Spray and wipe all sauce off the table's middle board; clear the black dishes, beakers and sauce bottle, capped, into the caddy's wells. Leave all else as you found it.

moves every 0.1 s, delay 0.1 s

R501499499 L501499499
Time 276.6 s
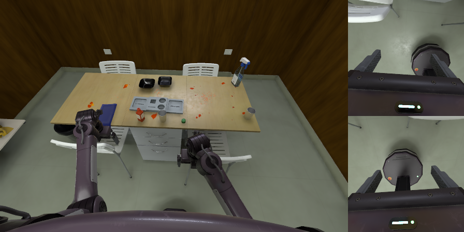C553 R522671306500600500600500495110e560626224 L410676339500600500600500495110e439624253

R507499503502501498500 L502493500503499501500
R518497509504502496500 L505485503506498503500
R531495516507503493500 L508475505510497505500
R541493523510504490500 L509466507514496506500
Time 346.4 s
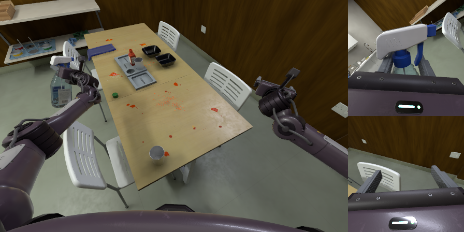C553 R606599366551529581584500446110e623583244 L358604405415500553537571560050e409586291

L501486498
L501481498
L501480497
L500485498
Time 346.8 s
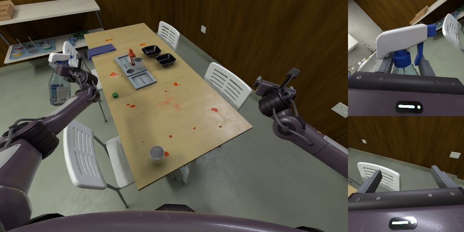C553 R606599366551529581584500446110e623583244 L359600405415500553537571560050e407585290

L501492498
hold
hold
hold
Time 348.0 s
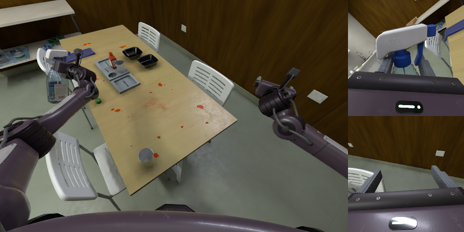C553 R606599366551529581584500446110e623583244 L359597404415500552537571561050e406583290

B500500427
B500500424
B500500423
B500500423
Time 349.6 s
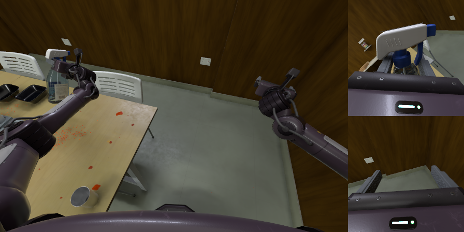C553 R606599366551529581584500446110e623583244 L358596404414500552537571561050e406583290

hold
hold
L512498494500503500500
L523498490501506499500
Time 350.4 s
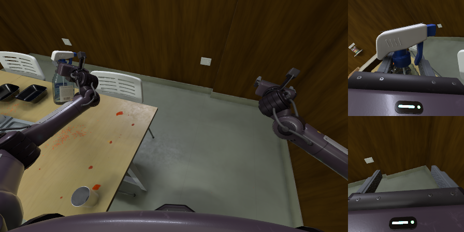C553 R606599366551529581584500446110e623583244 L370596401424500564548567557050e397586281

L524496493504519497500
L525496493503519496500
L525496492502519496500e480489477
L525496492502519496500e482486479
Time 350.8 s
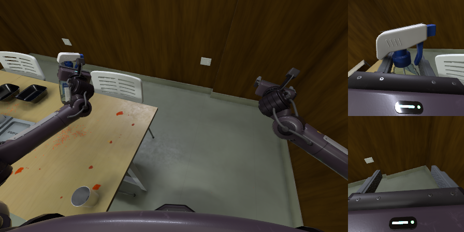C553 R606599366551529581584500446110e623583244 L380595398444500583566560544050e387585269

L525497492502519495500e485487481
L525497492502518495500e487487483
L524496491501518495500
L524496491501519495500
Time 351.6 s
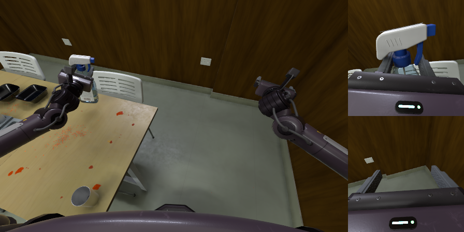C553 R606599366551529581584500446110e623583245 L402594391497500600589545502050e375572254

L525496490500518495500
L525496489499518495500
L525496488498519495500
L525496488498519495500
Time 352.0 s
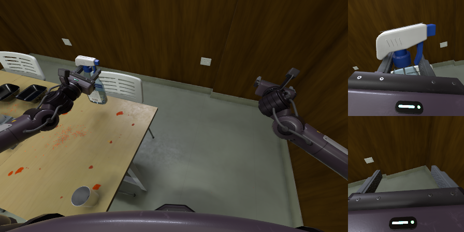C553 R606599366551529581584500446110e623583245 L413593387525500597590538477050e373568251

L525496488499518496500
L525496488498518496500
L524497488497518496500
L524497488497518496500
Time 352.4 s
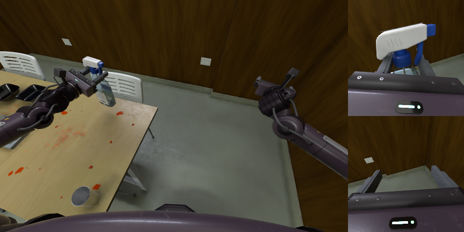C553 R606599366551529581584500446110e623583245 L424592382551501586582530451050e373567251

L525497487497518496500
L524497486497518496500
L524497486497519496500
L524498486496519496500
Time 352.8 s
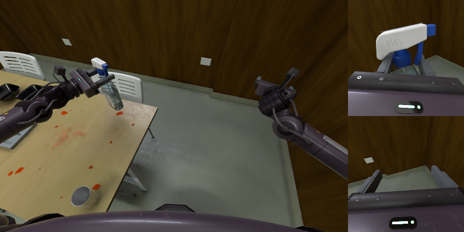C553 R606599366551529581584500446110e623583245 L435591377573501569567521429050e374568253

L524498486496518497500
L523498486496518498500
L523499485496518498500
L523500485495518498500
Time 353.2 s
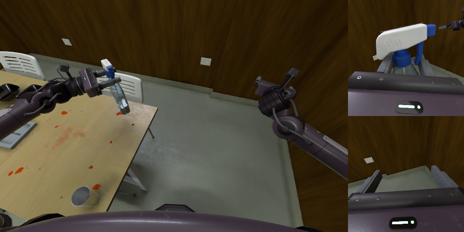C553 R606599366551529581584500446110e623583245 L445591371589500546545513412050e376571259

L522501485495519498500
L522502485495519499500
L523506485495517499500
L522509486496515499500
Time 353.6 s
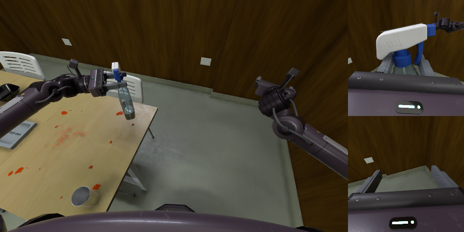C553 R606599366551529581584500446110e623583245 L454592365598500519519505402050e381572269

L517514488497511500500
L511516492498506500500
L505511495499503500500
L501503498
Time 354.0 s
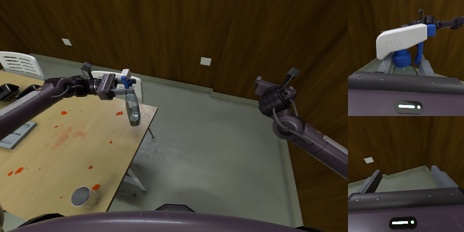C553 R606599366551529581584500446110e623583244 L462598361600500502502499400050e385572276

L500499499
hold
L500499499501499500500
L500500499503499500500
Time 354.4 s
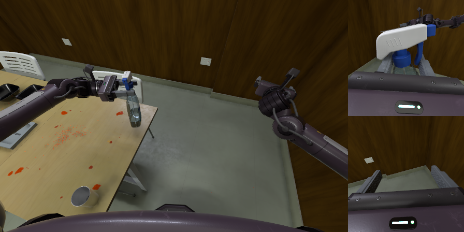C553 R606599366551529581584500446110e623583244 L462599360600500501501499400050e386572277

L500502499506500500500
L501503498509500500500
L501504499511500500500
L500504499509500501500
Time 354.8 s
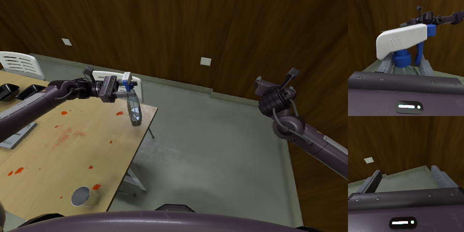C553 R606599366551529581584500446110e623583244 L462600360600500502502508400050e386572277

L500504499505500500500
L500504499503499500500
L500505498503500500500
L500504498504500500500
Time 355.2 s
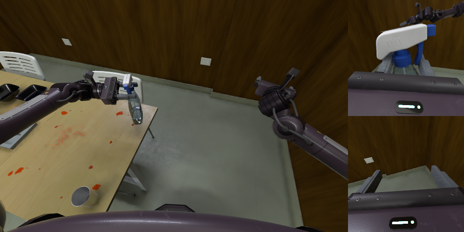C553 R606599366551529581584500446110e623583244 L462603361600500502502518402050e386573277

L500504499
L500505499
L500505498
L501505498
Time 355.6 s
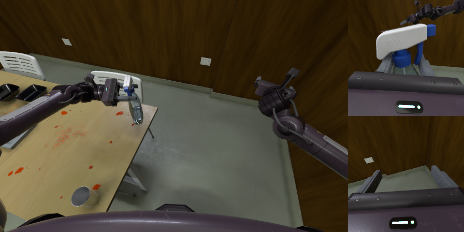C553 R606599366551529581584500446110e623583244 L462605361600500502502522402050e387573277

L500499499
L500499499
hold
hold
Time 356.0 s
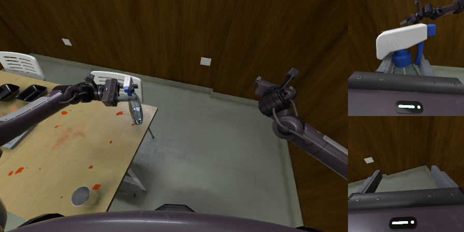C553 R606599366551529581584500446110e623583245 L462605361600499502502522402050e387573278

hold
hold
L500499498500500500520
hold
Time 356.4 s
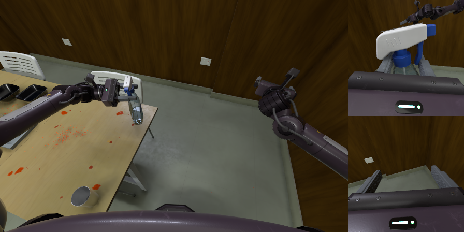C553 R606599366551529581584500446110e623583245 L462605361600500502502522402050e387573278

hold
hold
hold
hold
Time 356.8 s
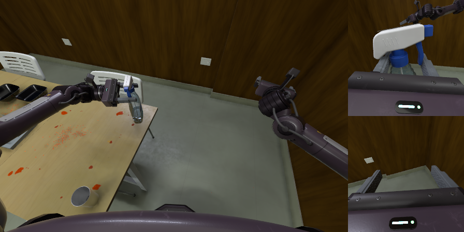C553 R606599366551529581584500446110e623583244 L462605360600499502502522402068e387573277

L501499499499500500505
L501500499497500500500
L500501500493500500509
L500502500490500500500
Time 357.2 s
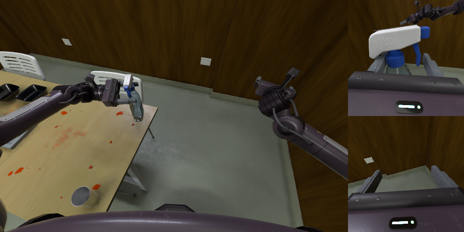C553 R606599366551529581584500446110e623583244 L462605361600499502502519402075e387573278

L500502500489500500507
L500501500490500500500
L500500501493500500519
L500500503496501500500
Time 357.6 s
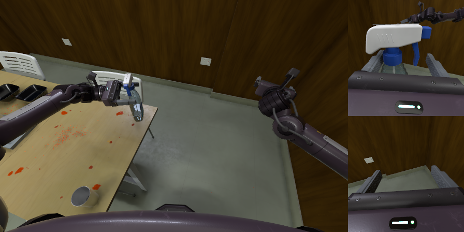C553 R606599366551529581584500446110e623583244 L462606361600500502502504400091e388574278

L500500503
hold
hold
hold
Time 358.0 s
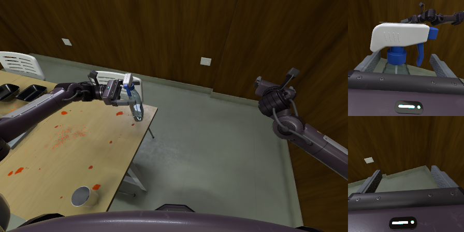C553 R606599366551529581584500446110e623583244 L462606362600500501501500400110e389574280

hold
hold
L499499499
hold
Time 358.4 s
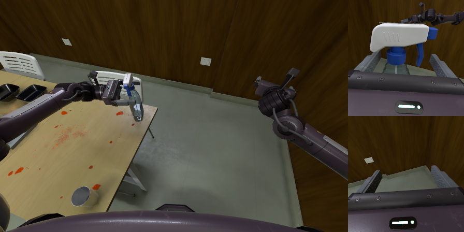C553 R606599366551529581584500446110e623583244 L462606362600500501501500400110e389574280

hold
hold
L491499499
L482499499
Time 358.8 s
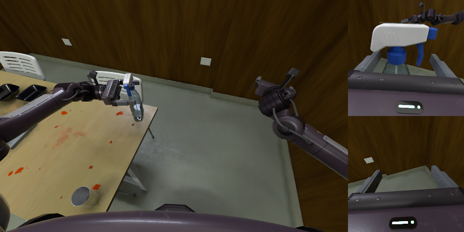C553 R606599366551529581584500446110e623583244 L461606362600500501501500400110e389574280

L475499498
L473499498
L473499498
L475498498
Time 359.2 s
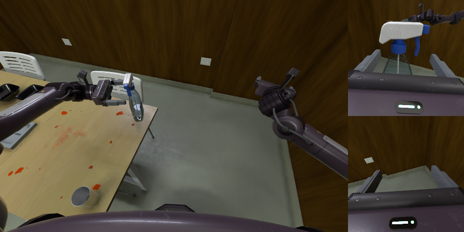C553 R606599366551529581584500446110e623583245 L450606362600500501501500400110e388571280

L485492498
L495486498
L502482499
L505482499
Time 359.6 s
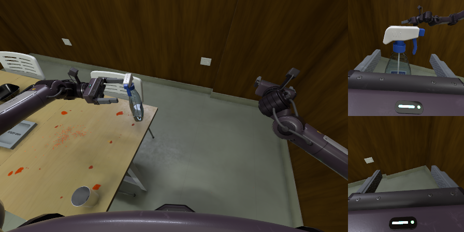C553 R606599366551529581584500446110e623583244 L445603362600500501501500400110e386569279

L505489499
hold
L500499499
hold
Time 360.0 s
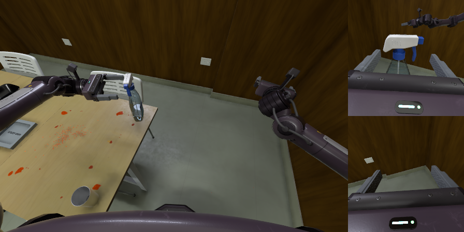C553 R606599366551529581584500446110e623583245 L446599362600500501501500400110e385568278

B499500500
B493501500
B481501499
B467502498
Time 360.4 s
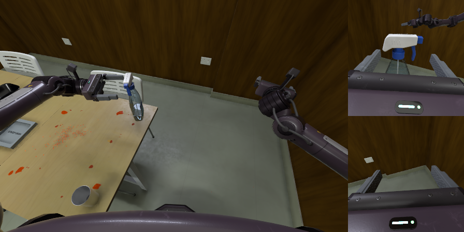C553 R606599366551530580584500446110e623583244 L446599362600500501501500400110e385567278

B455503497
B446504497
B441504497
B439505497
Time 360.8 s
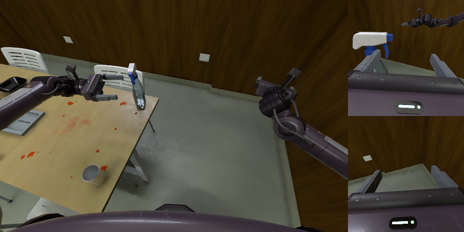C553 R606598366551529581584500446110e624582247 L446599362600500501501500400110e385567280

B441505496
B447504496
B455503497
B465502498
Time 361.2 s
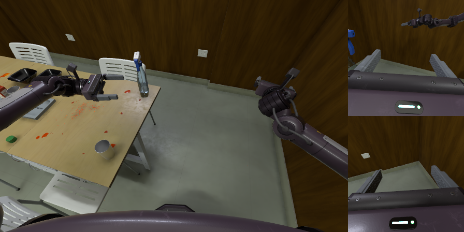C552 R606598367551529581584500446110e624583248 L446599363600500501501501400110e386568282

B478501499
B491501500
B497504500
B496509499
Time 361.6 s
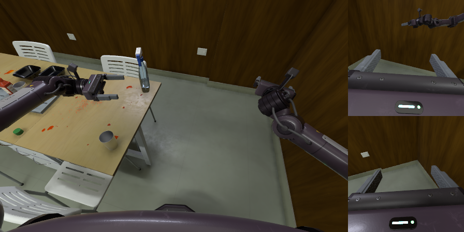C552 R606599367551529581584500446110e623583246 L446599363600500501501500400110e386568280

B491515498
B485522498
B480528498
B476534498
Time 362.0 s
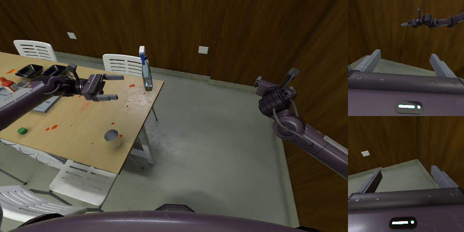C553 R606599366551529581584501446110e624583245 L446599362600500501501500400110e386567278

B473539497
B471544496
B469547496
B467550496
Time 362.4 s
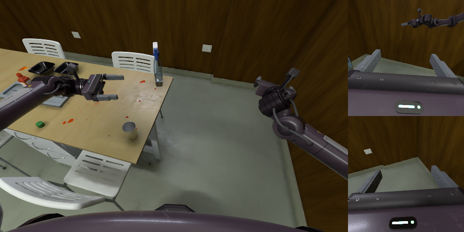C553 R606599366551529581584500446110e626583246 L446599362600500501501500400110e387568279

B464554496
B462557495
B461558495
B461558496
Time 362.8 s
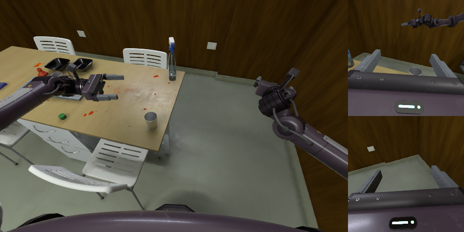C553 R606599366551529581584500446110e626583247 L446599362600500501501500400110e388568280

B461558496
B461558495
B462557495
B464555495
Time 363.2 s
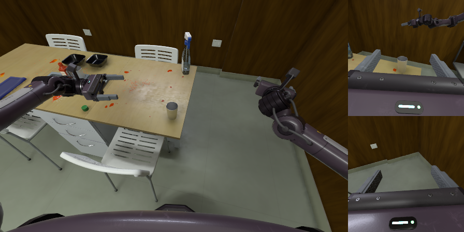C553 R606599366551529581584500446110e626583247 L446599362600500501501500400110e389568280

B466552496
B467549496
B470545497
B473540497
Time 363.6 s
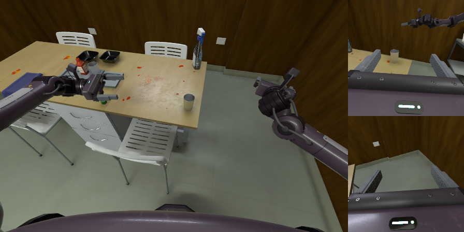C553 R606599366551529581584500446110e626583246 L446599362600500501501500400110e388568280

B477535497
B480530497
B484524498
B488517499
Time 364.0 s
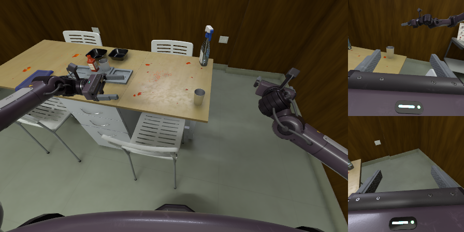C553 R606599367551529581584500446110e625583246 L446599363600500501501500400110e387568279

B492511499
B496505499
B500504499
B502507499
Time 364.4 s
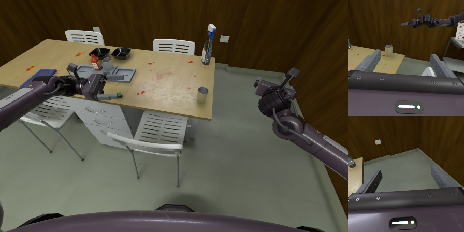C553 R607599367551529581584500446110e624583245 L446599363600500501501500400110e386568279

B504514499
B505521498
B506528497
B507533497
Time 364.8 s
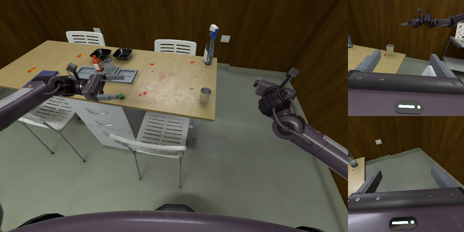C553 R606599366551529581584501446110e624583244 L446599362600500501501500400110e386568278

B509538496
B510543495
B511548495
B512552495
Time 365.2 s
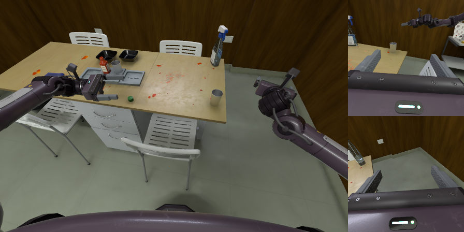C553 R606599366551529581584500446110e625583244 L446599362600500501501500400110e387568277

B513557494
B514560493
B514562493
B515564493
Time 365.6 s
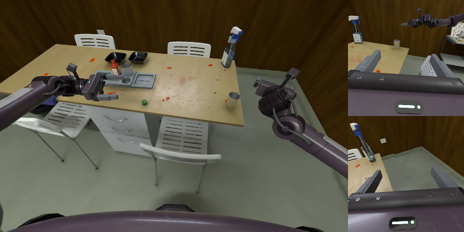C553 R606599366551529581584500446110e626583244 L446599362600500501501500400110e389568277

B515566493
B516568493
B516568493
B516568493
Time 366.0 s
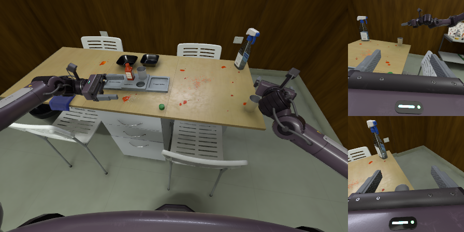C553 R606599366551529581584500446110e627583244 L446599362600500501501500400110e389568277

B515567493
B515565493
B515563493
B514561493
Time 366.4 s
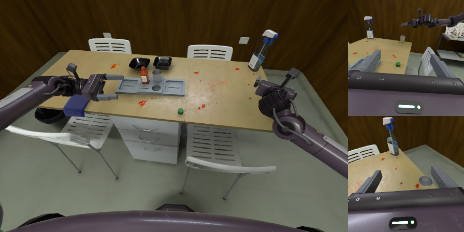C553 R606599366551529581584500446110e627583244 L446599362600500501501500400110e389568277

B513558494
B513554494
B512550495
B510545495
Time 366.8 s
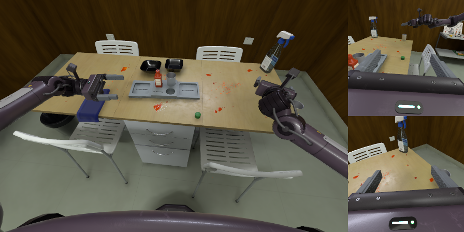C553 R606598366551529581584500446110e627583244 L446599362600500501501500400110e389568277

B509540496
B508535496
B507530497
B505523498
